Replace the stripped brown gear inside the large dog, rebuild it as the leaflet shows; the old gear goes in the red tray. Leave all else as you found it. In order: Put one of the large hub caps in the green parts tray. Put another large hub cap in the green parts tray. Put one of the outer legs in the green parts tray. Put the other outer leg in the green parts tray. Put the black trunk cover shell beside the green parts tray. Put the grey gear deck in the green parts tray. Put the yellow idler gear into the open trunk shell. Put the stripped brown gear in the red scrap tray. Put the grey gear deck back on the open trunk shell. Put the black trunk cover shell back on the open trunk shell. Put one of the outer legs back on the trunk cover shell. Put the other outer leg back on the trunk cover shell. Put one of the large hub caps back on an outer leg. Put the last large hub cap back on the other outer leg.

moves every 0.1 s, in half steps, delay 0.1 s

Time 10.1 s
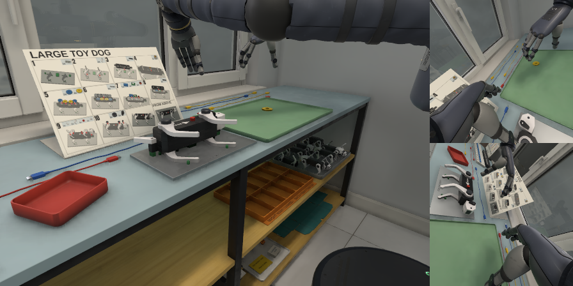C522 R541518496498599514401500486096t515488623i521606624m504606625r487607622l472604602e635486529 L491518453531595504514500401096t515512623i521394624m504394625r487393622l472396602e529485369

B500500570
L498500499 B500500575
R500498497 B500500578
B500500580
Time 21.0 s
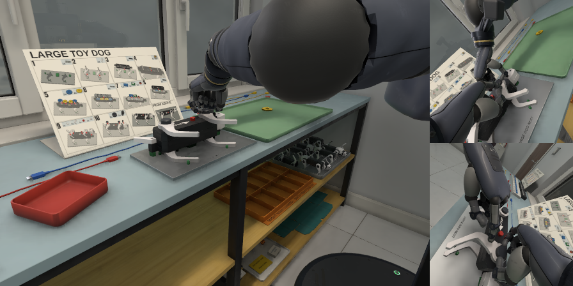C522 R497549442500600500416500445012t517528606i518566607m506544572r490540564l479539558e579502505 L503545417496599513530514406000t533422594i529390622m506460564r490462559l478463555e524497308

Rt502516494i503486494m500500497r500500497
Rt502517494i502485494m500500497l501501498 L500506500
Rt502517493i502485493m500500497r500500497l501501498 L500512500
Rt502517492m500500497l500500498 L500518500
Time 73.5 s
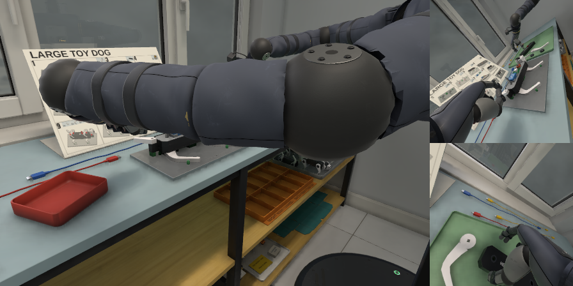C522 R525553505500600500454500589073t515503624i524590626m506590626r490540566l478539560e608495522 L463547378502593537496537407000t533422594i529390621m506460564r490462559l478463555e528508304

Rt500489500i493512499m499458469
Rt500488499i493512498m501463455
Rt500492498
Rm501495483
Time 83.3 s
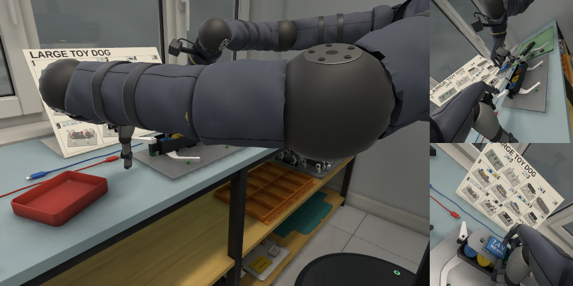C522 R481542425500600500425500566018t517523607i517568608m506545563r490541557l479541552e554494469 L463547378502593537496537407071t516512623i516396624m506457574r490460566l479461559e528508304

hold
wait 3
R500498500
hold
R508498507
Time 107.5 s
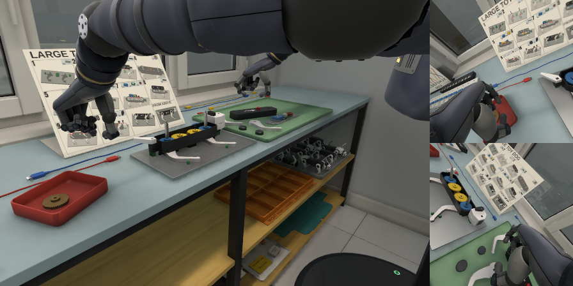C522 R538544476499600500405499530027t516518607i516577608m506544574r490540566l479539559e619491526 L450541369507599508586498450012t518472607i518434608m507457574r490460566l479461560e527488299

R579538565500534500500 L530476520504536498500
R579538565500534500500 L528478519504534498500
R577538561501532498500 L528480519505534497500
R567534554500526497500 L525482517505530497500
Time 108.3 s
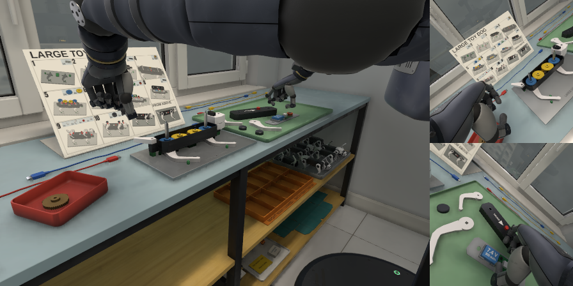C522 R566558500500600500426500567027t516518607i516577608m506544574r490540566l479539559e651487525 L461533377514599510556501417012t518472607i518434608m507457574r490460566l479461560e527490300

R505502504 L502498501500502500500
hold
hold
hold
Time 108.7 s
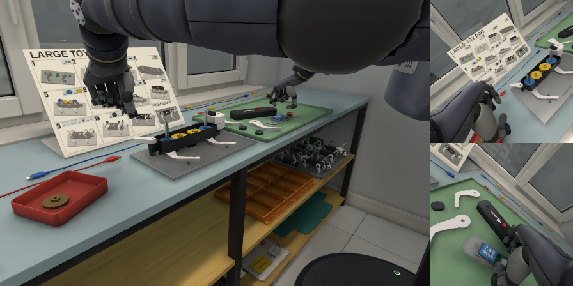C522 R568558501500600500427500568027t516518607i516577608m506544574r490540566l479539559e653486524 L461533377514599509554500416012t518472607i518434608m507457574r490460566l479461560e527489300

hold
R500500500
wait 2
R500512500
R502528501
R500544503501498498500
R500550503
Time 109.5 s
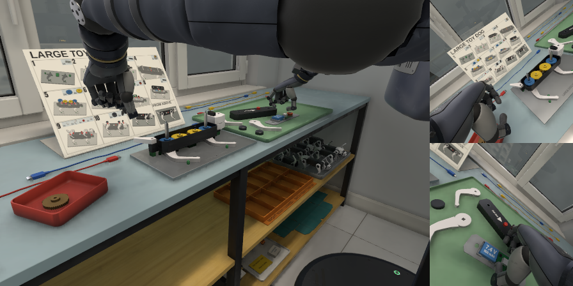C522 R568561501500600500427500568027t516518607i516577608m506544574r490540566l479539559e652487525 L461533377514599509554500416012t518472607i518434608m507457574r490460566l479461560e527489300

R500540500
R501526498
R500512500
hold
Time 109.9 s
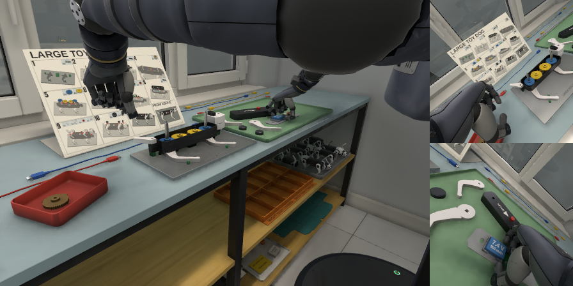C522 R568570502501600501426500568027t516518607i516577608m506544574r490540566l479539559e649490525 L461533377514599509554500416012t518472607i518434608m507457574r490460566l479461560e527489300

hold
R500500500t501505500i500496500
Rt501512500i501488500
Ri501488500
Rt500503500i500498499
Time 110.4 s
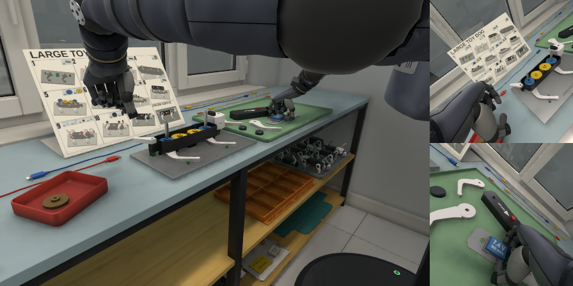C522 R568570502500600501426500568022t517522607i516574608m506544574r490540566l479539559e648490525 L461533377514599509554500416012t518472607i518434608m507457574r490460566l479461560e527489300

Rt500503497i501494496m500500498r500500498l500500499
Rt501508496i502489494m500500497r500500497l500500497
R500498500t501508496m500500497r500500497
R500486500t501511497i502490497m500500497r500500497l501500497
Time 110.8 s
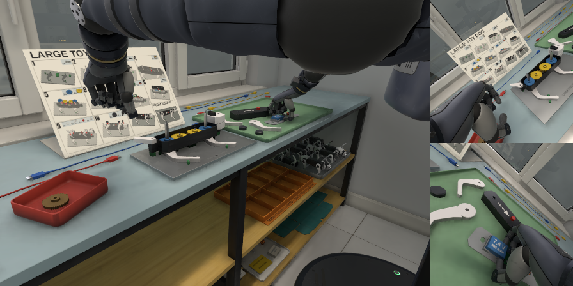C522 R568570502500600501426500568018t517524606i517570606m506544572r490540565l479539558e648490525 L461533377514599509554500416012t518472607i518434608m507457574r490460566l479461560e527490300

R500474500m500500497r500500497
R500458500i502489497m500500497r500500497l501501498
R500448500t501511496m500500497r500500497l500500498
R500454500m500500497l500500498
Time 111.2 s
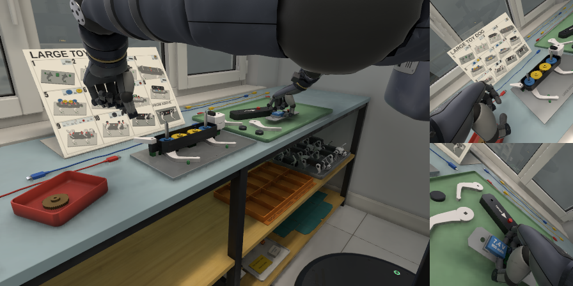C522 R568565502501600501426500568017t517524607i518570607m506544568r490540561l479540555e651488525 L461533377514599509554500416012t518472607i518434608m507457574r490460566l479461560e527489300

R500470500m500500497r500501497l500500498
R498486499
Rm500501497l500501499
R500500500r499501499l500501499
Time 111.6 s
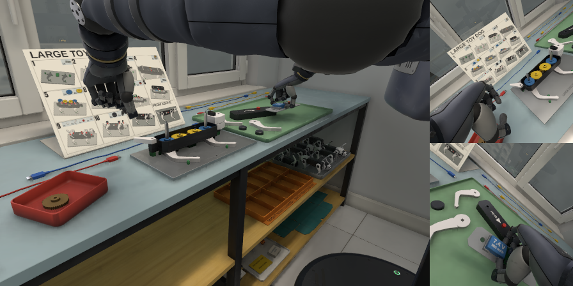C522 R568558502500600501426500568017t517524607i518570607m506544565r490541558l479540552e653486524 L461533377514599509554500416012t518472607i518434608m507457574r490460566l479461560e527489300

hold
R500498500
R491496492r500501499l500501499
R479490482
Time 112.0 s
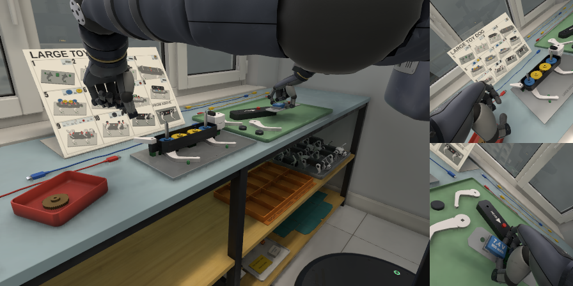C522 R568558502501600501426500568018t517524607i518570607m507545562r490542557l478541551e653486524 L461533377514599509554500416012t518472607i518434608m507457574r490460566l479461560e527489300

R461482466
R444476452e415524514
R430470440e390522511
R423466434e375518504
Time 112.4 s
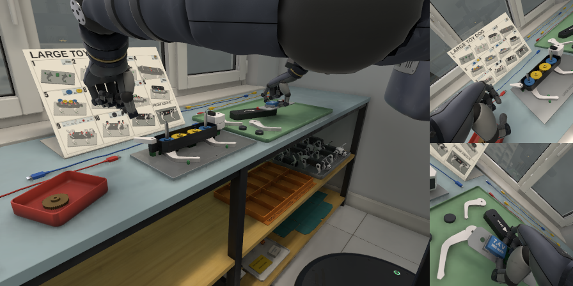C522 R558554493500600500426500568018t517524607i518570607m507545562r490542556l478542551e641490526 L461533377514599509554500416012t518472607i518434608m507457574r490460566l479461560e527489300

R422468431 Le501496498
R420468431
R420472431
R421476429500498500500
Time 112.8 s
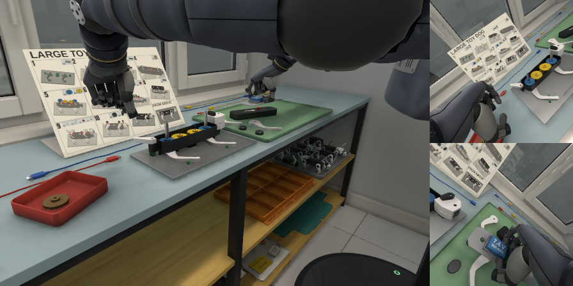C522 R541547478501600501426500568018t517524607i518570607m507545562r490542556l478542551e614493524 L461533377514599509554500416012t518472607i518434608m507457574r490460566l479461560e527489300

R419482428
R417484428
R418490430e400498441
R418494430
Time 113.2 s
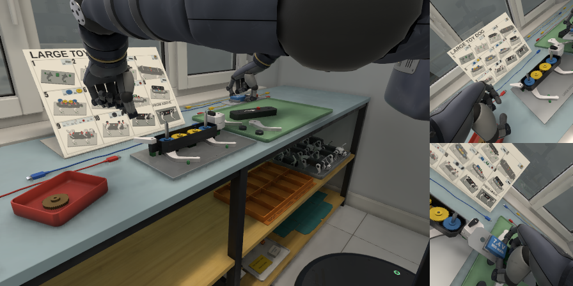C522 R523544462501600500426500567018t517524607i518570607m507545562r490542556l478542551e589496514 L461533377514599509554500416012t518472607i518434608m507457574r490460566l479461560e527489300

R417496428500500500500
R418498427
R419500428
R418500430502498501500e437494420
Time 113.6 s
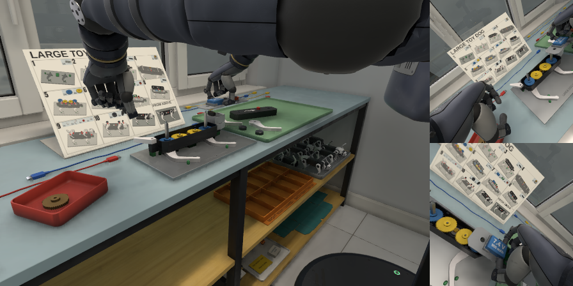C522 R506543446502600501426501567018t517524607i518570607m507545562r490542556l478542551e571496498 L461533377514599509554500416012t518472607i518434608m507457574r490460566l479461560e527489300

R420500431e441494412
R423498434e450494414
R433500443e458498419
R445500453e469498431
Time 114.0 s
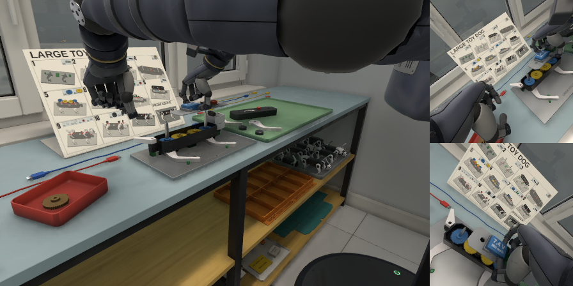C522 R489543431502600501426501567018t517524607i518570607m507545562r490542556l478542551e558495480 L461533377514599509554500416012t518472607i518434608m507457574r490460566l479461560e527489300

R465500470e482498456
R480500486e491500477
R490500497e497498492
R496500499
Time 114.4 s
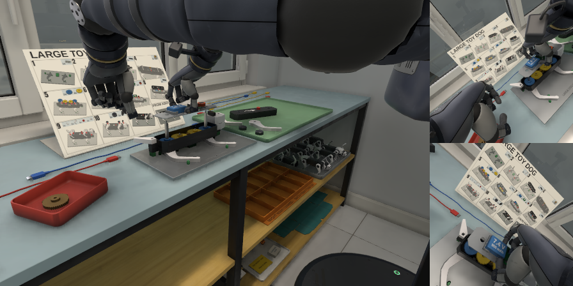C522 R482543425502600501425501567018t517524607i518570607m507545562r490542556l478542551e554495469 L461533377514599509554500416012t518472607i518434608m507457574r490460566l479461560e527489300

hold
hold
R500498500
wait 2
R502506501
R502514501500502500500
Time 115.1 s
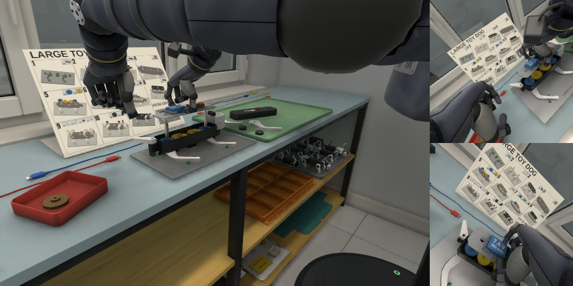C522 R482543425501600501425500567018t517524607i518570607m507545562r490542556l478542551e554494468 L461533377514599509554500416012t518472607i518434608m507457574r490460566l479461560e527489300

R500518503
R500516500
R500514500
R502512501
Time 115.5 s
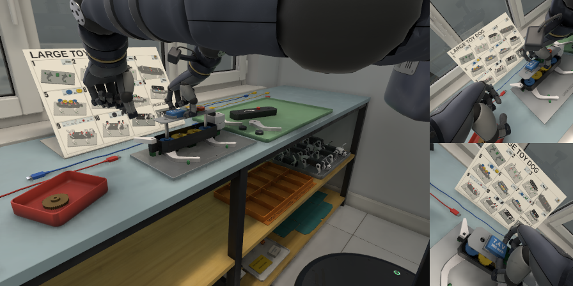C522 R482547425501600501426500567018t517524607i518570607m507545562r490542556l478542551e554496468 L461533377514599509554500416012t518472607i518434608m507457574r490460566l479461560e527489300

R502508501
hold
hold
hold
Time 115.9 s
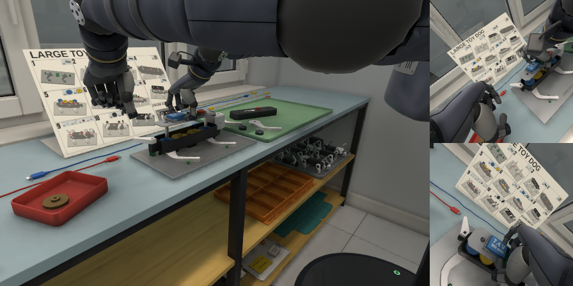C522 R482549425501600501426500567018t517524607i518570607m507545562r490542556l478542551e554497468 L461533377514599509554500416012t518472607i518434608m507457574r490460566l479461560e527489300

R501512498
R500526500
R500536500
R500536500
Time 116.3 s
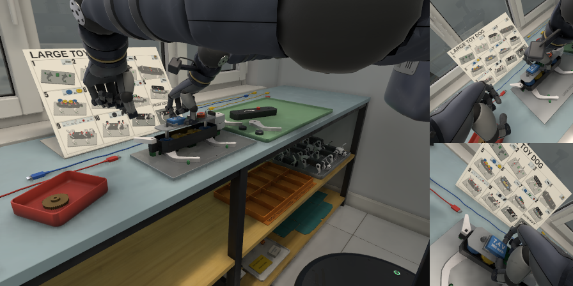C522 R482553425502600501426500567018t517524607i518570607m507545562r490542556l478542551e554499468 L461533377514599509554500416012t518472607i518434608m507457574r490460566l479461560e527489300

R501530498
R501520498
R502510501
hold
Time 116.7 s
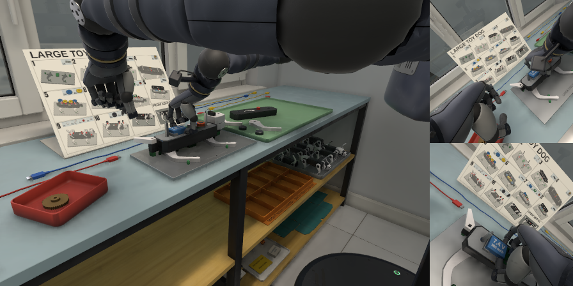C522 R482558425501600501426500567018t517524607i518570607m507545562r490542556l478542551e555502467 L461533377514599509554500416012t518472607i518434608m507457574r490460566l479461560e527489300

R500500503
hold
R499500502
R497500500
R498500499
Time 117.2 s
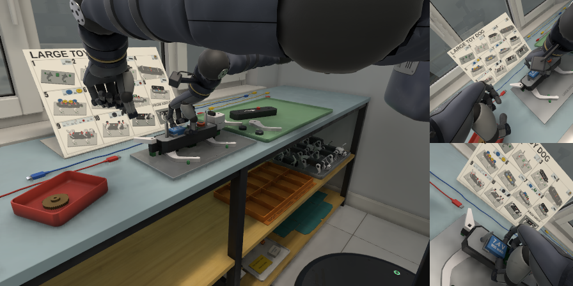C522 R482559425501600501426500567018t517524607i518569607m507545562r490542556l478542551e555503467 L461533377514599509554500416012t518472607i518434608m507457574r490460566l479461560e527489300

R500500497
R503500497
R505500497
hold
R502500501
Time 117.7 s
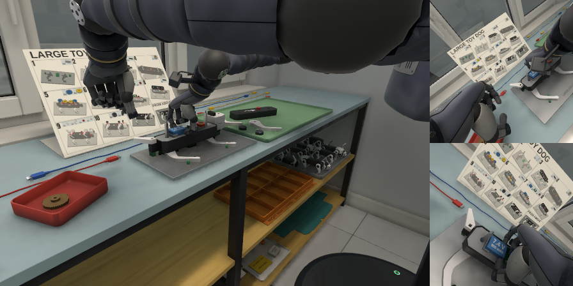C522 R482559425501600501426500567018t517524607i518569607m507545562r490542556l478542551e555503467 L461533377514599509554500416012t518472607i518434608m507457574r490460566l479461560e527489300

hold
R500502503
hold
R499502502
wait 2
Rt501509498i500491497r500501500
Rt500503499i500497499r500501500
Rt500499500i500501500r500499500
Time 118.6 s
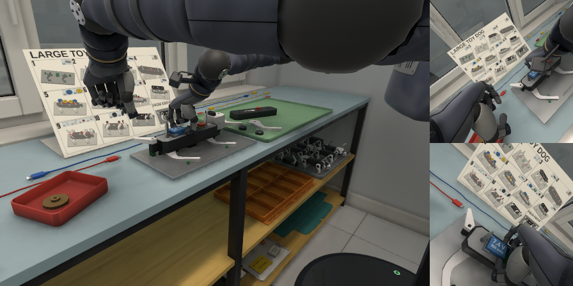C522 R482559425501600501426500567019t517524607i517570607m507545562r490543556l478542551e555503467 L461533377514599509554500416012t518472607i518434608m507457574r490460566l479461560e527489300

Rt500498500i501502500r500499500
Rt500496500i500504500
Rt499495500i500504500
Rt499494500i499506500m500499505r500500503l500498504
Rt498495500i498505500m500498507r500499504l500499503
Rt499496500i498505501m500499508r500499507l501498505
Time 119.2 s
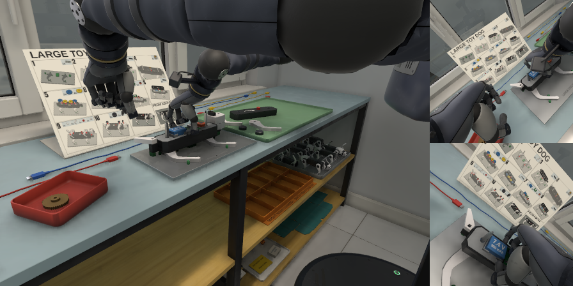C522 R482559425501600501426500567025t516519606i517574607m507545564r490542557l478541551e555503467 L461533377514599509554500416012t518472607i518434608m507457574r490460566l479461560e527489300

R500492500m500500506
R500480500m500500504r500499504l500500502
R500454500t501502500i500498500m500500503r500500503l500500503e495472503
R500436500t501507499i501492498m500500499r499500500l500500501e495460506
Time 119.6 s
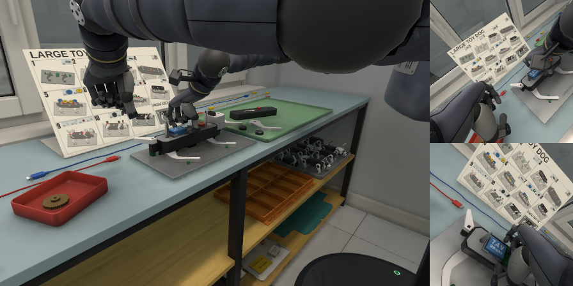C522 R482557425502600501426500567030t515516607i516579608m507544573r490541564l479540556e555502467 L461533377514599509554500416012t518472607i518434608m507457574r490460566l479461560e527489300

R500432500t500502500i500498499m500500501r500500501l501499502
R500442500t500499500i500501501r500500501
R500458500
R500474500l500500501
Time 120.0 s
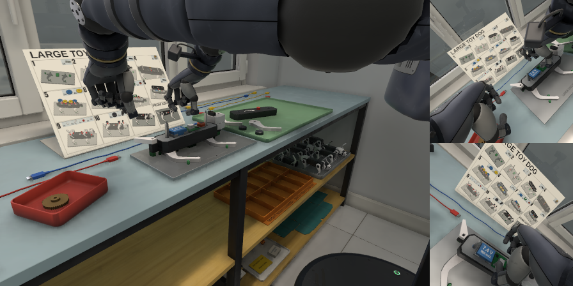C522 R482544425501600501426500567025t516519607i516575607m506543574r490540565l479539559e554495468 L461533377514599509554500416012t518472607i518434608m507457574r490460566l479461560e527489300

R500488500
hold
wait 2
Rt501499503i500503505m499500504
Rt503491513i501512514m499503521
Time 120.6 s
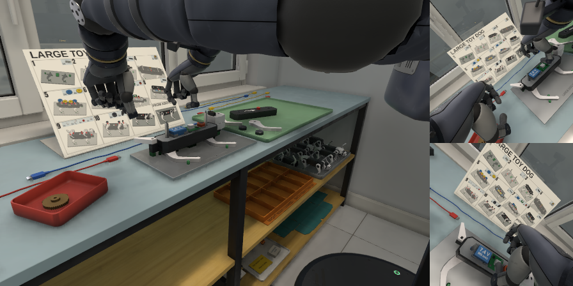C522 R482540425501600501426500567027t516517607i516576608m506543574r490540566l479539559e554493468 L461533377514599509554500416012t518472607i518434608m507457574r490460566l479461560e527489300

Rt499481516i503523515m498524542
Rt497475512i506523509m500555544
Rt499481504i505511503m501552527
Rt500490500i504502501m502536508
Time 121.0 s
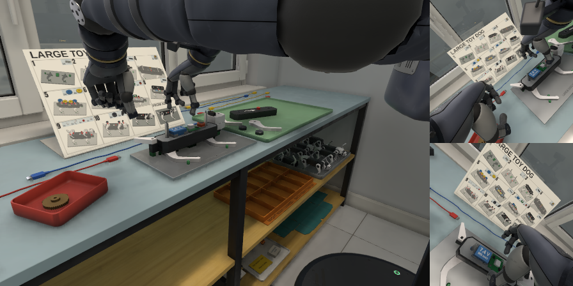C522 R482540425501600501426500567070t516499624i519601625m504567618r490540566l479539559e554493468 L461533377514599509554500416012t518472607i518434608m507457574r490460566l479461560e527489300

Rt500496499i502502500m501516500
hold
R502498501t500503501i501496500m500497499
R502488501t500512501i501488500m500489499
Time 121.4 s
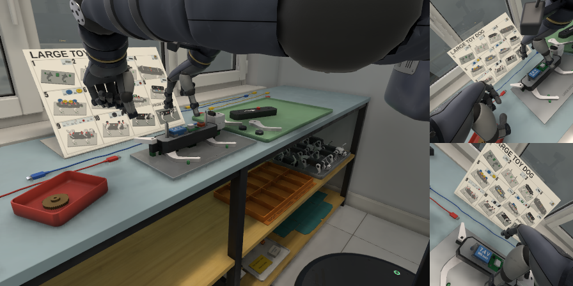C522 R482540425501600501426500567096t515488623i523604625m506605626r490540566l479539559e554493468 L461533377514599509554500416012t518472607i518434608m507457574r490460566l479461560e527489300

R503478505t500515501m500489500
R514482520500502500500i500493499m500495500
R529492540500504500500t500503499m500495500
R545498565500508500500t500503500i500497500m500496500e528500566
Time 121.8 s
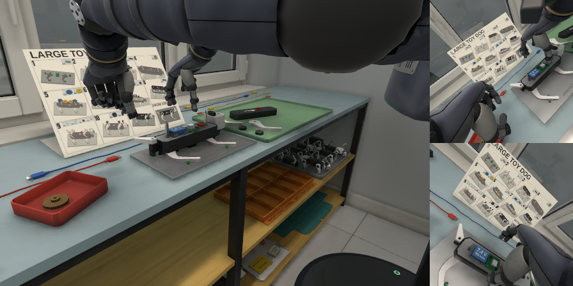C522 R483537427501600501426500568075t515503624i524591625m506594625r490540566l479539559e554492470 L461533377514599510554500416012t518472607i518434608m507457574r490460566l479461560e527489300

R556500579500510500500t499500500i500499500e539498581
R562500587500510500500e548502586
R563500589498510499500t500499500e553502582
R565500590498510499500
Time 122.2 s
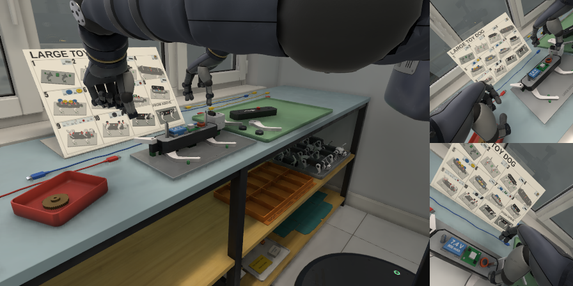C522 R494537443500600501431499572071t515504624i524590626m506590625r490540566l479539559e562492487 L461533377514599509554500416012t518472607i518434608m507457574r490460566l479461560e527489300

R565502590500510500500
R565504590501510498500
R563506589500510497500e573500565
R562514587498510499500e578496562
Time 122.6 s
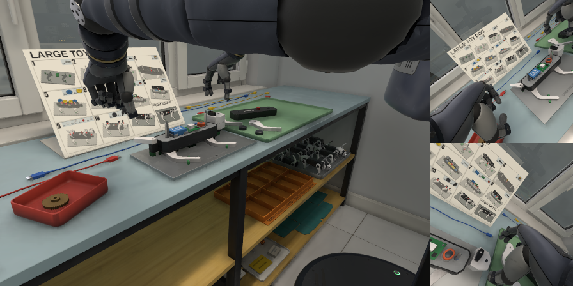C522 R508537463500600501437500577072t515503624i524590626m506590625r490540566l479539559e576493504 L461533377514599509554500416012t518472607i518434608m507457574r490460566l479461560e527489300

R562518587500510500500
R562522587500510500500
R563526586501510498500
R562530585500510500500
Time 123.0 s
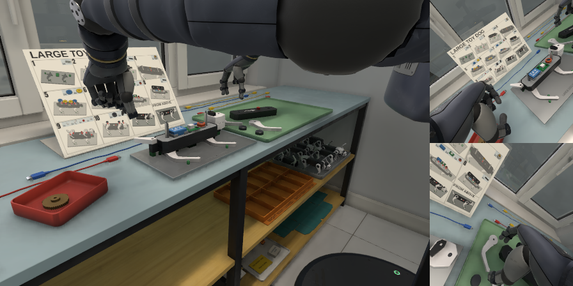C522 R521541482500600500443500582072t515503624i524590626m506590625r490540566l479539559e594494517 L461533377514599509554500416012t518472607i518434608m507457574r490460566l479461560e527490300

R562534585500510500500
R560534583500510500500e590494524
R557532581500510500500
R549528569500510500500
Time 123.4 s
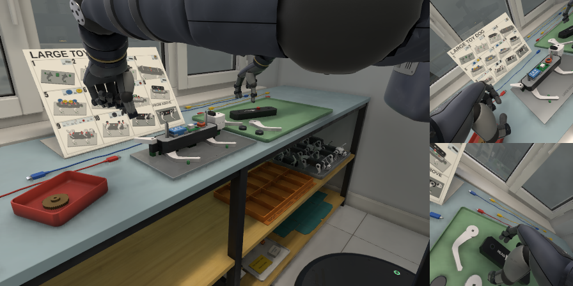C522 R534548500500600500449500586072t515503624i524590626m506590625r490540566l479539559e614494524 L461533377514599509554500416012t518472607i518434608m507457574r490460566l479461560e527489300

R540524555
R524514536500504500500
R514508520
R508502509
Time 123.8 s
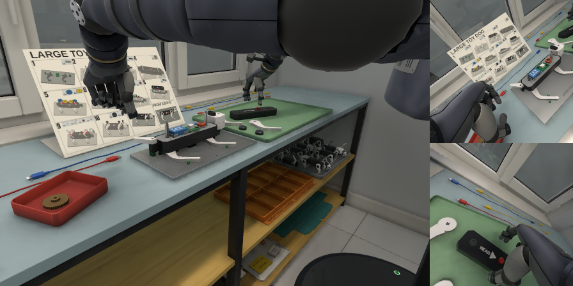C522 R542553513500600500453500588072t515503624i524590626m506590625r490540566l479539559e626493526 L461533377514599509554500416012t518472607i518434608m507457574r490460566l479461560e527489300

hold
R502500501
hold
hold
R500500500
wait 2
R500512500
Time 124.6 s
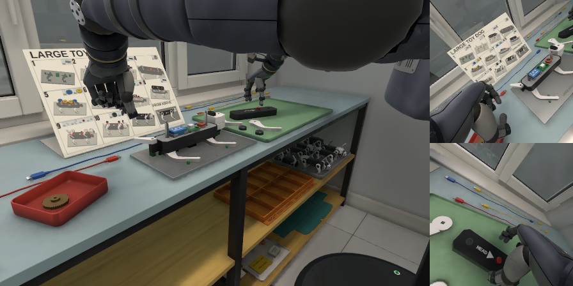C522 R543553514500600500454500589072t515503624i524590626m506590625r490540566l479539559e628493526 L461533377514599509554500416012t518472607i518434608m507457574r490460566l479461560e527489300

R500528500
R500542500500502500500
R499550502
R500542500
